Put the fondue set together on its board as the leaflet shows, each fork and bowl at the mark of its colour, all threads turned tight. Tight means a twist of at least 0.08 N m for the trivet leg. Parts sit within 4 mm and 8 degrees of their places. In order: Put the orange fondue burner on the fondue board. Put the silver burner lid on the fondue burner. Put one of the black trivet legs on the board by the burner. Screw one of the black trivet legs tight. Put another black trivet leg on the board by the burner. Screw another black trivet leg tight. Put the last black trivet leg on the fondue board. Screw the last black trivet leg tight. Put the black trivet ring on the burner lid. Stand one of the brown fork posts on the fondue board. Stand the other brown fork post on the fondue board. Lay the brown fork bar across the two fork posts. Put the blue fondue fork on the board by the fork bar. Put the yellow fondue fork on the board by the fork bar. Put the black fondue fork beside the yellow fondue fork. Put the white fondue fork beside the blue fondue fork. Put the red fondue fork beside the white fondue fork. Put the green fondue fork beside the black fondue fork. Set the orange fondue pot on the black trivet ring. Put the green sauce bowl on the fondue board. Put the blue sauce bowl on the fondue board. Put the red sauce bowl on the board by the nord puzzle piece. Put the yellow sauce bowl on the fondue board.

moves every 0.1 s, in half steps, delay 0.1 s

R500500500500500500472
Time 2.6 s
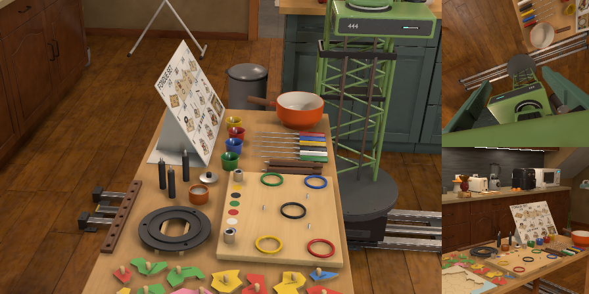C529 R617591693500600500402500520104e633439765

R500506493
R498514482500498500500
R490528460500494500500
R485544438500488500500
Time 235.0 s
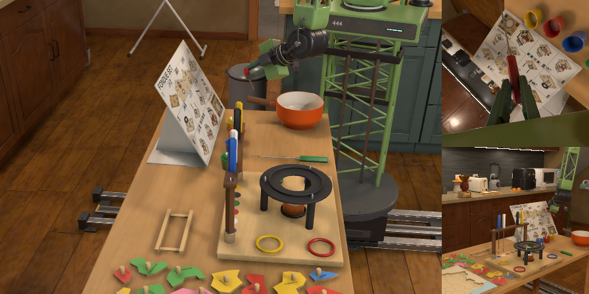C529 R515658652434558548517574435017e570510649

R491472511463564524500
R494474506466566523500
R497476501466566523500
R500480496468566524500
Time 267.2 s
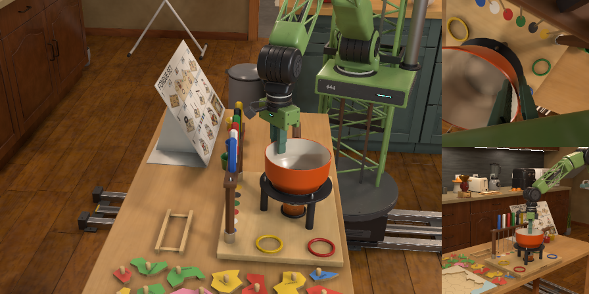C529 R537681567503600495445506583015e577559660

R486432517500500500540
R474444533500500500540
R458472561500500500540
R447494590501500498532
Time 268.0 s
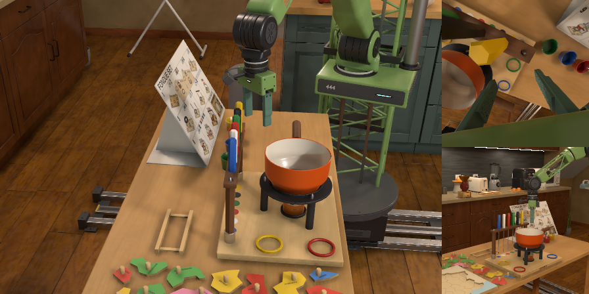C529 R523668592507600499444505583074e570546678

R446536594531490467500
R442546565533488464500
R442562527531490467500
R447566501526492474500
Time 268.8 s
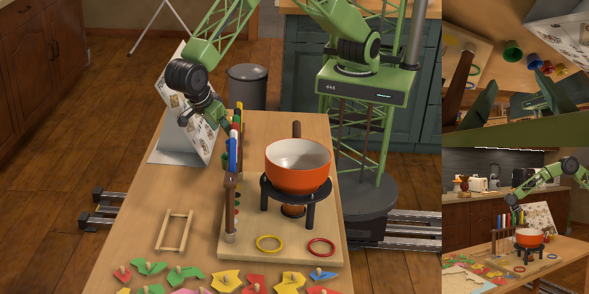C529 R501692612542584535436500577074e538579666

R511562512
R514540511
R509524508
hold
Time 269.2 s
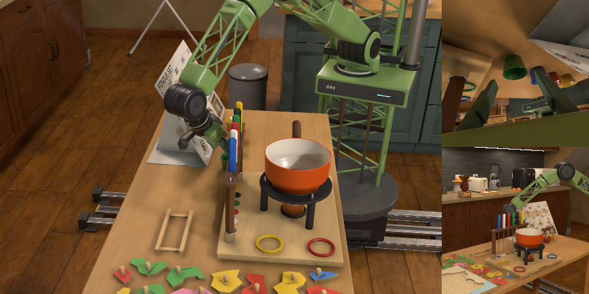C529 R503707613543583536435500576074e535587662

hold
R501500498
hold
R500500500
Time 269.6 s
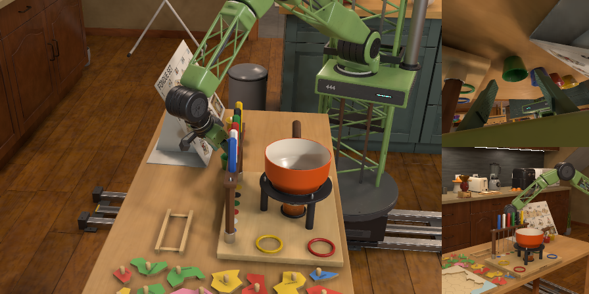C529 R503708614543583536435500576074e535586662

hold
hold
R505510503
R511520509
R514526511503500499500
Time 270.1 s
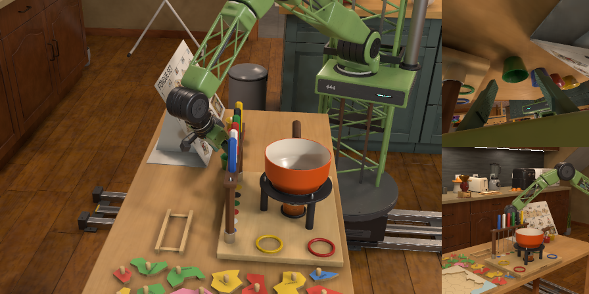C529 R504709614543583536435500576074e535587662

R514526511
R512524510
R511518509
hold
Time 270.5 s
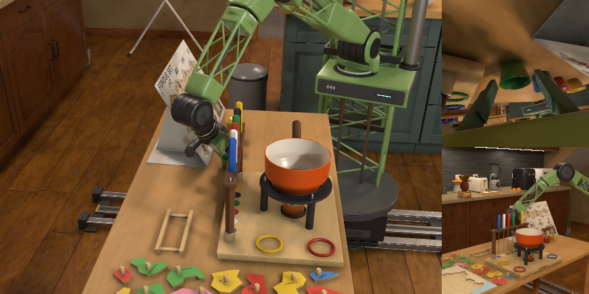C529 R507714617543582537435500576074e535588661

hold
R500500500500500500460
R500500500500500500460
R500500500500500500460
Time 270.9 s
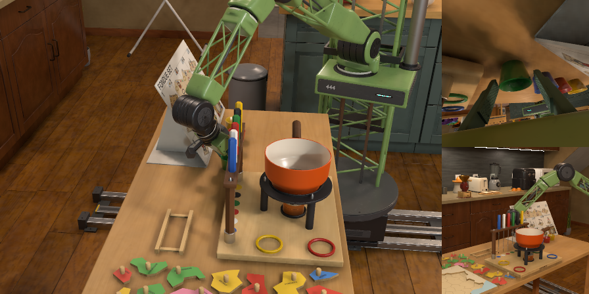C529 R507715617543582537435500576064e535588661

R500500500500500500460
R500500500500500500490
R500500500500500500490
R500500500500500500490
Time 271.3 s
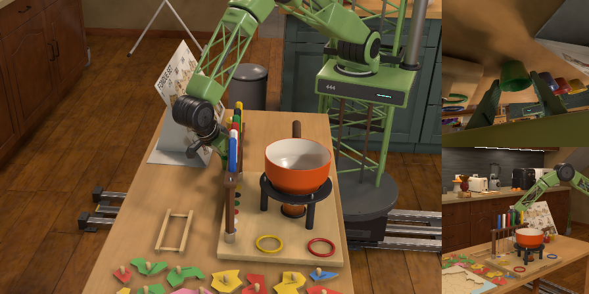C529 R507715617543582537435500576056e535588661

hold
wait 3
R500488500
R502474501
R502458504499504502500
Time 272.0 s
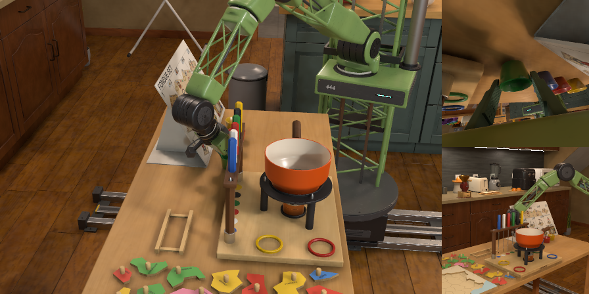C529 R507714617543582537435500576056e536587661

R509452508500512500500
R523464520500526500500
R539482528500540500500
R555482529498558499500
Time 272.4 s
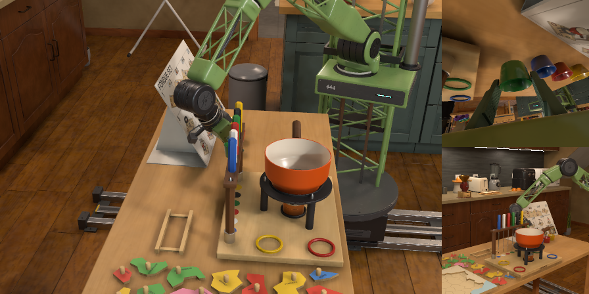C529 R511706620547583530447499585056e538579666

R565470521498570499500
R566456509500576500500
R561450494501578498500
R555446478498578499500
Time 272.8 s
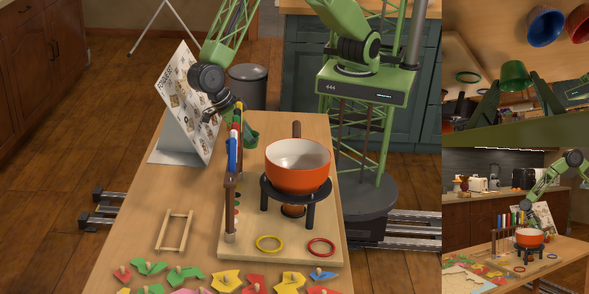C529 R525699623556583502497500600056e541564678

R549444465500580500500
R543446449500580500500
R534456432498578499500
R525476414498576499500
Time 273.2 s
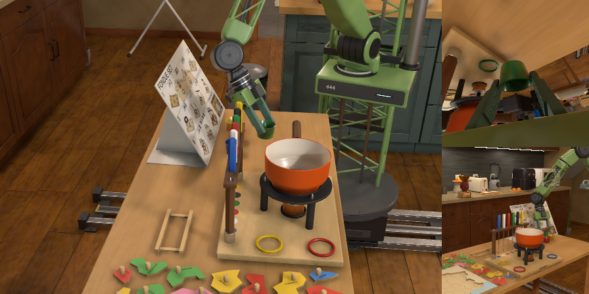C529 R535687614548583470553500584056e552548688

R516498398500574500500
R504532398500562500500
R498560411499544502500
R495576435499524502500
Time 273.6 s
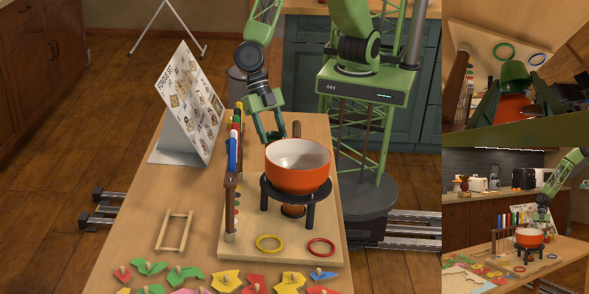C529 R538690594528583451587499549056e562546684

R498572463
R498554484
R499534494
R500516500
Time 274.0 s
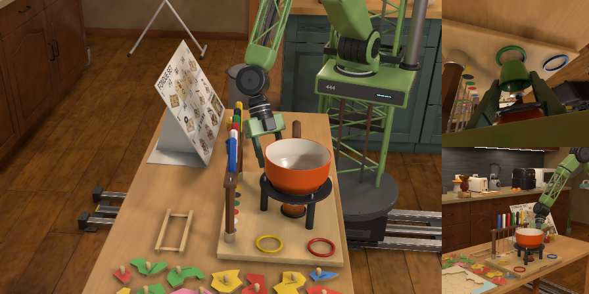C529 R537703587524583449590500543056e559556673

R500506500500500500500
hold
hold
hold
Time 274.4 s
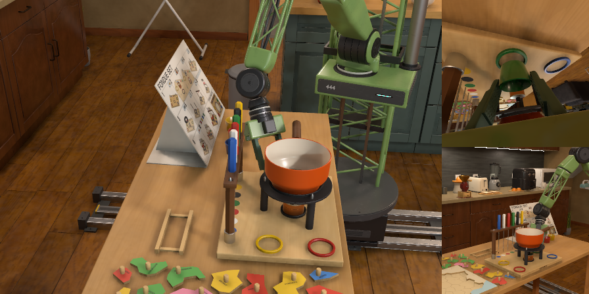C529 R537705587524583449590500543056e558557672

R500512500502500501500
R500522500
R500526500502500501500
R499518502
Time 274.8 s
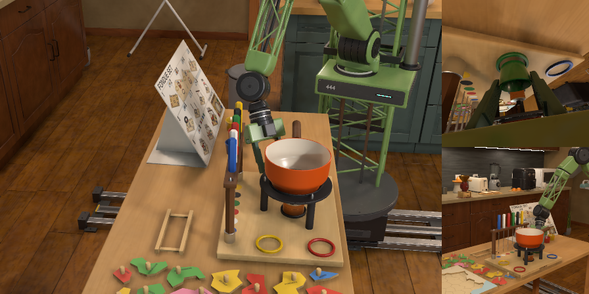C529 R537708587524583450590500543056e558558671

R500512500
hold
hold
R500500500500500500511
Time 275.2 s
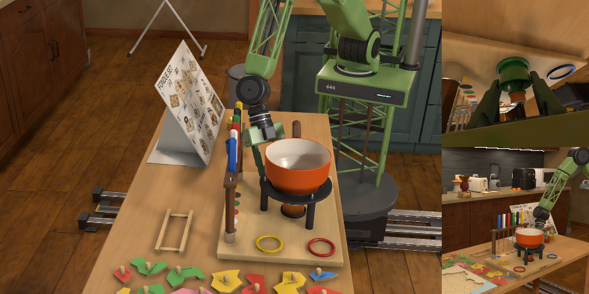C529 R537710587524583450590500543056e557560670

hold
hold
hold
R499498502
R497490505
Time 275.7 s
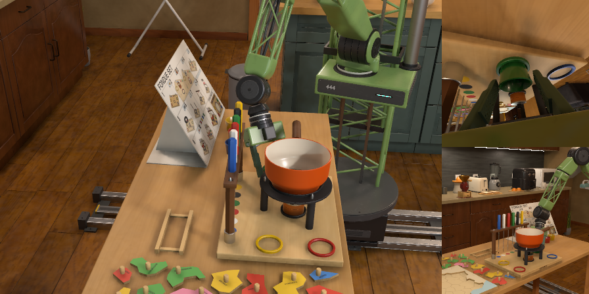C529 R537710587524583450590500543068e557560670

R494480513
R491468521
R485460526502500501507
R476466537507498504500
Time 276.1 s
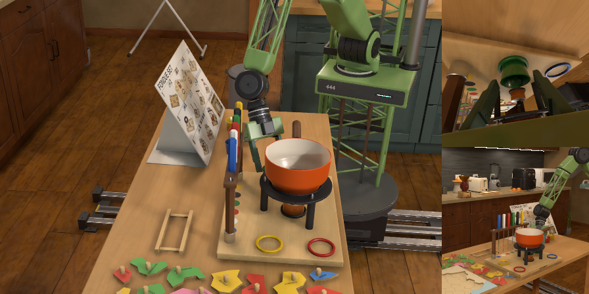C529 R536706590524583450590500543068e557557673

R470482547513496509500
R465492554520494513500
R464494555524492515500
R467498555525492516500
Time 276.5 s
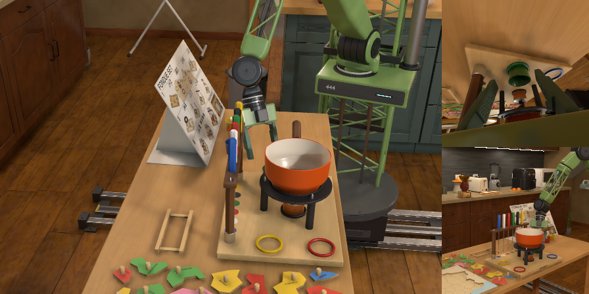C529 R529701599520589458589502545075e558551680

R469502551527490517500
R472502551529490518500
R472504551529492518500
R474504552529492518500
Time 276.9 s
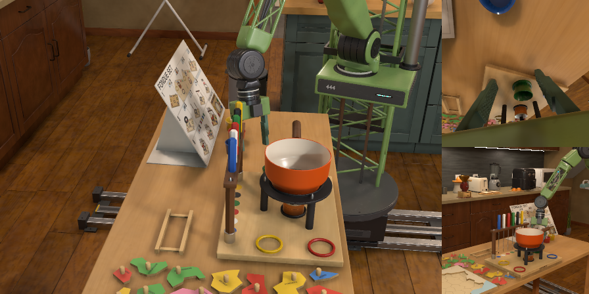C529 R522701611510597477586503552075e559548682

R474504555530490520500
R472508558532488521500
R469510563535488523500
R467512567535490523500
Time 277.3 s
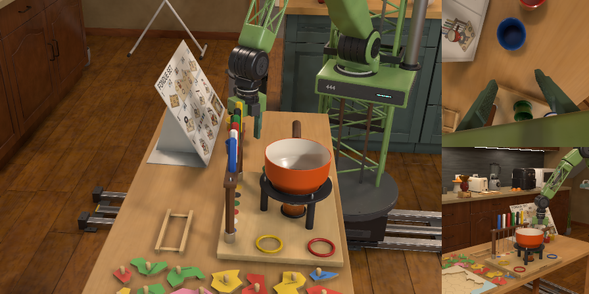C529 R516701623497600499581503559075e561548681

R470518561532492521500
R475522553525492516500
R485524531
R493522515505498503500
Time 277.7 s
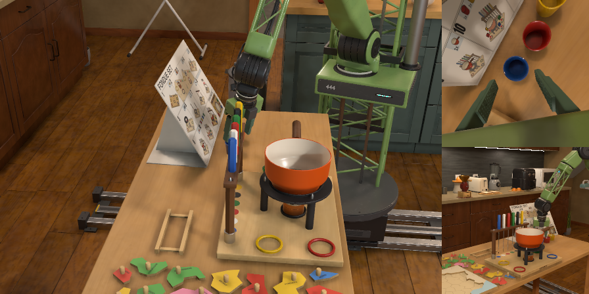C529 R510705636482596520577501564075e561551678

hold
R500506500
hold
hold
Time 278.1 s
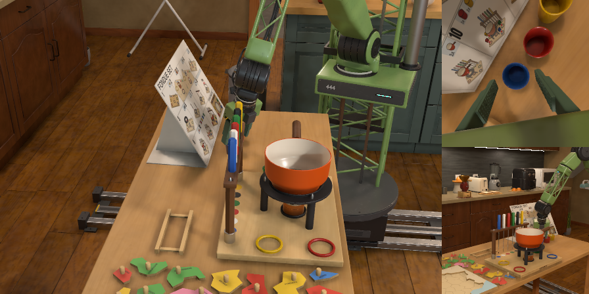C529 R509708638480596522576500565075e559552677

hold
hold
R499510502
R498520503
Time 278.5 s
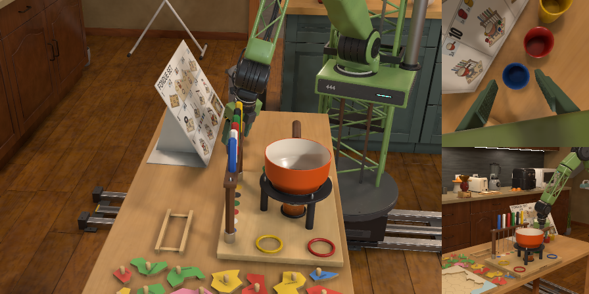C529 R509708638480596522576500565075e559552677

R495526504
R494526506
R494524506
R497520505
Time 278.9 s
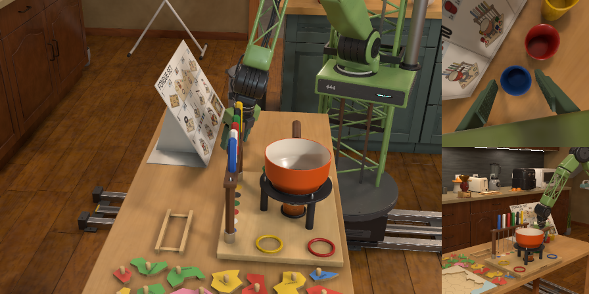C529 R508714639481596522576500565075e557555675

hold
R500502500
hold
R498500499500500500460
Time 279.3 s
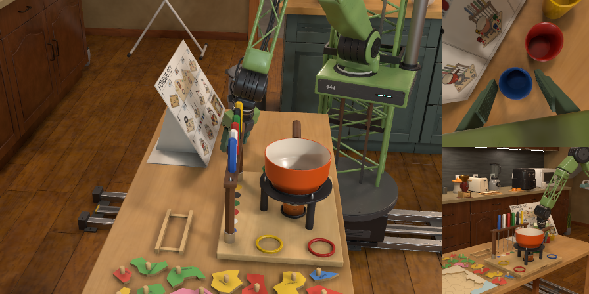C529 R508716639481596522576500565075e556557674

R500500500500500500460
R500500500500500500460
R500500500500500500460
R499500502500500500490
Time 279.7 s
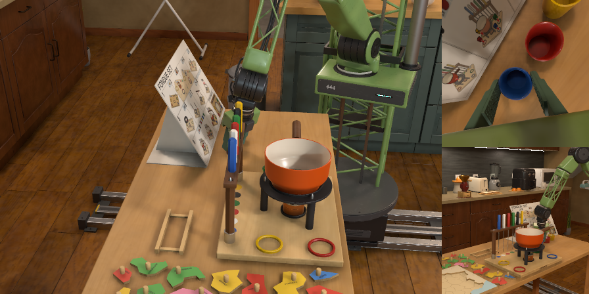C529 R507716639481596522576500565057e556557674

R500500500500500500490
R500500500500500500490
hold
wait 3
R500488500
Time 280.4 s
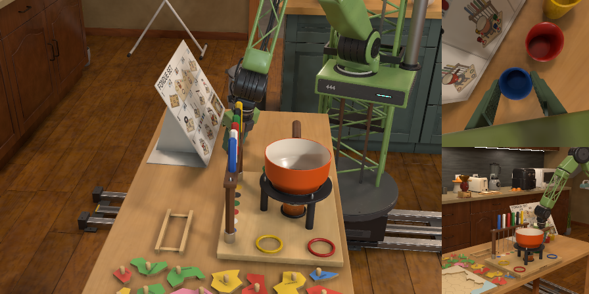C529 R507716639481596522576500565056e556557674

R501474498
R509460494
R520452487
R547442478500498500500
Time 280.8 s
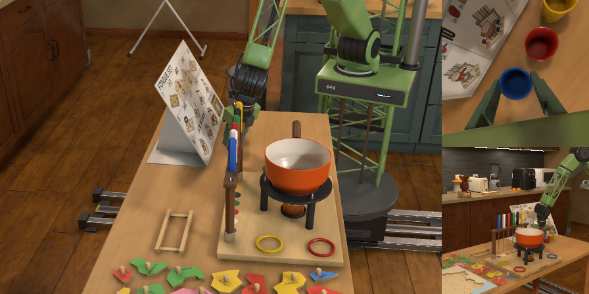C529 R508711639481596522576500565056e558554676

R574434469500494500500
R594430465500492500500
R603428466501492498500
R604426467501492498500
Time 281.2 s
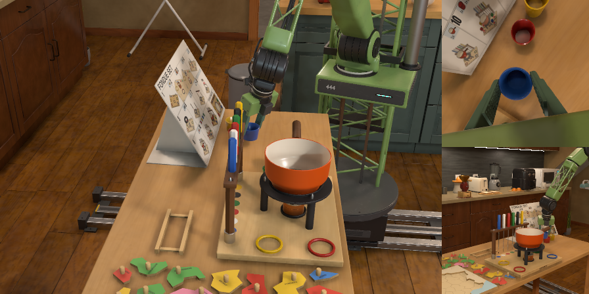C529 R523697633479596521573501568056e572544679

R604426465501490498500
R603426459500490500500
R598430451500490500500
R592440435501490498500
